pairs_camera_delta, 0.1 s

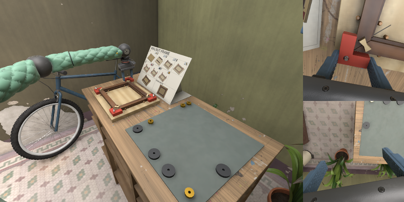R 319 -111 222, 3 84 54, -77 -33 55, 110. L -181 -175 1123, 2 84 54, -83 32 -46, 55. Base. Camera 519, -3 -84 -54

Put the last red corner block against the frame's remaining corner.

R: position x=+0 y=+0 z=+0 | L: position x=+0 y=+5 z=+3 grip=-10 | base forward=+0 left=+0 turn_left=+0.0
